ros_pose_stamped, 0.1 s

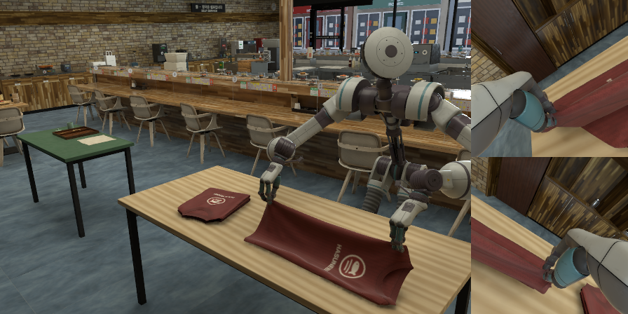R 749 -209 165, 8 0 -100, 100 -1 8, 0, tips 23 50 153, 31 67 155, 4 58 153. L 752 394 163, 8 0 -100, -100 1 -8, 0, tips 22 -45 154, 31 -63 155, 6 -65 154. Base. Camera 2020 898 909, -66 -69 -30, -71 70 -4
right_pose: {position: {x: 0.7486, y: -0.2087, z: 0.1651}, orientation: {x: 0.710, y: 0.703, z: 0.028, w: 0.028}}
right_gripper: {position: 0.0000}
right_thumb: {thumb_x: 0.0226, thumb_y: 0.0497, thumb_z: 0.1532}
right_index: {index_x: 0.0311, index_y: 0.0670, index_z: 0.1554}
right_middle: {middle_x: 0.0039, middle_y: 0.0584, middle_z: 0.1529}
left_pose: {position: {x: 0.7517, y: 0.3943, z: 0.1635}, orientation: {x: -0.703, y: 0.710, z: -0.028, w: 0.026}}
left_gripper: {position: 0.0000}
left_thumb: {thumb_x: 0.0220, thumb_y: -0.0446, thumb_z: 0.1544}
left_index: {index_x: 0.0305, index_y: -0.0633, index_z: 0.1552}
left_middle: {middle_x: 0.0061, middle_y: -0.0646, middle_z: 0.1542}
base: {forward: 0.0000, left: 0.0000, turn_left: 0.000}

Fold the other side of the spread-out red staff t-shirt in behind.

right_pose: {position: {x: 0.7356, y: -0.2085, z: 0.1541}, orientation: {x: 0.710, y: 0.703, z: 0.035, w: 0.033}}
right_thumb: {thumb_x: 0.0266, thumb_y: 0.0855, thumb_z: 0.1359}
right_index: {index_x: 0.0287, index_y: 0.0405, index_z: 0.1423}
right_middle: {middle_x: 0.0066, middle_y: 0.0494, middle_z: 0.1476}
left_pose: {position: {x: 0.7379, y: 0.3942, z: 0.1525}, orientation: {x: -0.702, y: 0.710, z: -0.039, w: 0.035}}
left_gripper: {position: 0.0003}
left_thumb: {thumb_x: 0.0264, thumb_y: -0.0861, thumb_z: 0.1354}
left_index: {index_x: 0.0277, index_y: -0.0358, index_z: 0.1423}
left_middle: {middle_x: 0.0068, middle_y: -0.0536, middle_z: 0.1484}
base: {forward: 0.0001, left: 0.0000, turn_left: 0.000}
